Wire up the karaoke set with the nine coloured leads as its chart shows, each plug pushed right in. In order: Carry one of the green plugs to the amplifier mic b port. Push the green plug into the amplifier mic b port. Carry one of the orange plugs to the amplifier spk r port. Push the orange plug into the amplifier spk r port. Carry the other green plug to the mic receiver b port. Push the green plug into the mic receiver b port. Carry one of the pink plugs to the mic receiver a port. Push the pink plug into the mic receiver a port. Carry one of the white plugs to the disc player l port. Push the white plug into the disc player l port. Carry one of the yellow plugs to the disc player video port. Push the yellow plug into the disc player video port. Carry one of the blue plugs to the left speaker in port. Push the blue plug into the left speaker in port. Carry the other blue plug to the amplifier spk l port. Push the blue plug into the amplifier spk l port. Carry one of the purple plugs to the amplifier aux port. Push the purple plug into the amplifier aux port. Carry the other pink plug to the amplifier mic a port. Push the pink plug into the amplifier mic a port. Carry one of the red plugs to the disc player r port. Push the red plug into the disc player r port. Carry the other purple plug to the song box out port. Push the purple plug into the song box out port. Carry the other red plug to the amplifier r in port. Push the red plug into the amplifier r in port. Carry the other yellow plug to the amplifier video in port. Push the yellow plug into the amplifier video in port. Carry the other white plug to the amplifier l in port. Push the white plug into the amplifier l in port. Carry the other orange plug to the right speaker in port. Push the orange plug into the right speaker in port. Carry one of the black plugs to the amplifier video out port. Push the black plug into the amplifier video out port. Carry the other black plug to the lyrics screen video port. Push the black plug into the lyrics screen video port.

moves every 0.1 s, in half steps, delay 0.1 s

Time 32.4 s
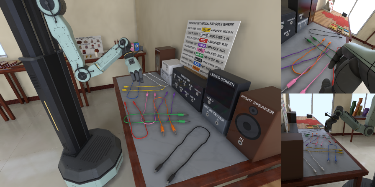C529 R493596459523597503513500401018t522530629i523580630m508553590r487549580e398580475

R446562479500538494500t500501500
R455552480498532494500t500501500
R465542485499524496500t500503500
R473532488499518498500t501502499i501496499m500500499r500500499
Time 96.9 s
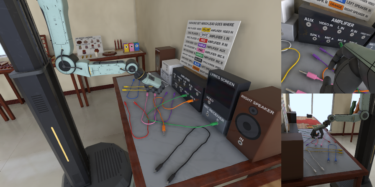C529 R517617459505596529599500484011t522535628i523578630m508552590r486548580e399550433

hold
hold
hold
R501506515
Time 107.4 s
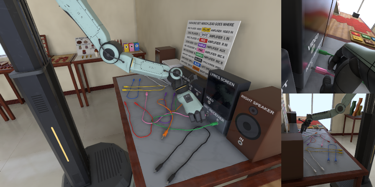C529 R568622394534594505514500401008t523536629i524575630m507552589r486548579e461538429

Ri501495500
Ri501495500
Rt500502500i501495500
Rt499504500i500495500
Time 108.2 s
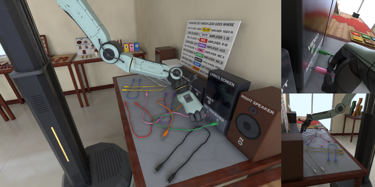C529 R568622394534594505514500401000t522542629i525565631m508552589r486548579e461538429

R500500500t503519490i504483490
R505498502501500497500m500500496r500500496
R511496502i503485491m500500496r500500497
R514496504t503518490i504484490m500500496r500500497
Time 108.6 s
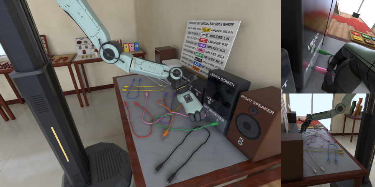C529 R568623394535594505514500401000t522544628i525563629m508552585r486548575e461538429

R518496504t503519489i504483489m500500496r500501497
R521496505m500500496r500501497
R524494507r500501497
R524492508t504519490m500501497r500501497
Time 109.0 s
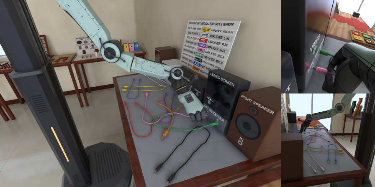C529 R569623394535594505514501401000t521545628i525563629m508553580r486549571e463537429

R525490510
R525490510
R525490510i504482489m500501499r500502499
hold
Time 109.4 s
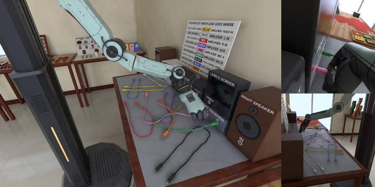C529 R572622394535594505514501401000t521545628i525564630m508554577r486550568e466535429

R522490507
R514494504
R504498501
R504498501
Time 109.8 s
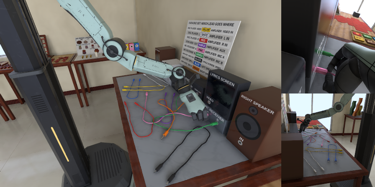C529 R572622394535594505514501401000t520545628i525564630m508554576r486552568e466535429

hold
R505496502
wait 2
R500500500500500500500
hold
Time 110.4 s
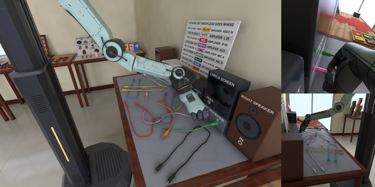C529 R571622394535593505514500401000t521545628i525563630m508554576r486552568e465535429

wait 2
Rt504519489
Rt503515492i503487492m500499502r500499502
Rt502504497i501500497m500498505r500497507
Rt501494500i499511500m500497509r500498508
Rt501491501i498513501m500499510r500499507
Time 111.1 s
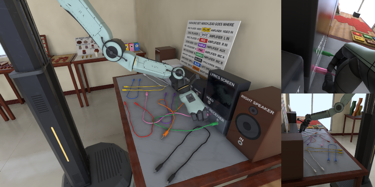C529 R571623394535594505514500401000t522544628i525565629m508553580r486550572e465535429

Rt501491502i498512502m500501508r500499506
Rt500495501i499505501
Rt500499500i500501500
Ri500499500
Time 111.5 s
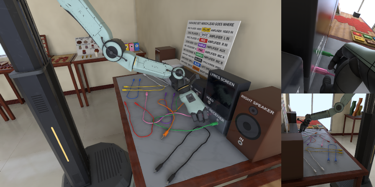C529 R571622394535593505514500401010t523536629i523578631m508553589r487548579e465535429

R489494500
R476488498500498500500i500499500
R460482506500494500500
R447476519502492499500
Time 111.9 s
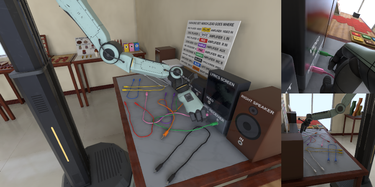C529 R568621394535594506515500401010t522536629i523577631m508553589r487548580e461538429

R440474540500486500500
R439474562500478500500
R440478578500474500500
R443482586500474500500
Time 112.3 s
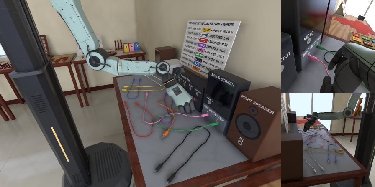C529 R555615405534593510528501404010t522536629i523576631m508553589r487548580e441546433

R448486593501472502500
R451490596501470502500
R451492596500470500500
R451492596500470500500
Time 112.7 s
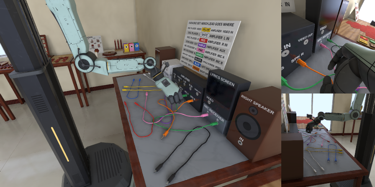C529 R543611425530594516547500412010t522536629i523576631m508553589r487548580e424550435

R451494596501470502500
R452498598501470502500
R452500598501470502500
R452498598503470501500
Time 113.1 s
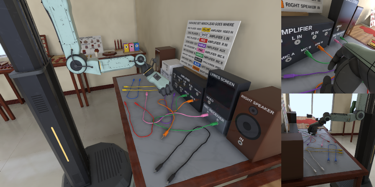C529 R532610447526594521566499425010t522536629i523576631m508553589r487548580e412551435

R452498598503470501500
R451502596501470502500
R451502596501470502500
R452502598501470502500
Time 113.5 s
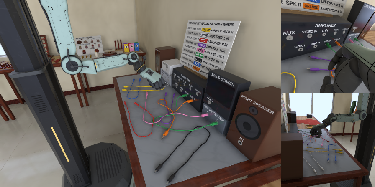C529 R521610468520595526581499441010t522536629i523576631m508553589r487548580e405550432

R452500598501470502500
R452500598503470501500
R452502598503470501500
R450502598501470502500
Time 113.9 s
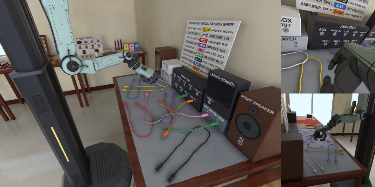C529 R510610490514595529592499460010t522536629i523576631m508553589r487548580e404550429

R450502600501470502500
R452502598501470502500
R452502598501470502500
R452500598501470502500
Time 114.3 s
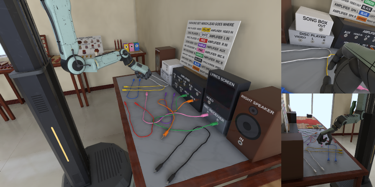C529 R498610512507595530598499481010t522536629i523576631m508553589r487548580e408550430

R452500599501470502500
R450502600501470502500
R453502595501470502500
R456500587501472502500
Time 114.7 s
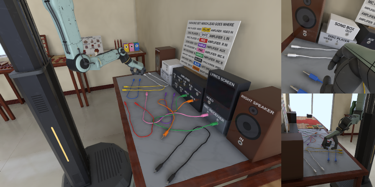C529 R487610533500595530600499503010t522536629i523576631m508553589r487548580e413551436

R461500577500476500500
R466502567500480500500
R472502554501484502500
R480500541501488502500
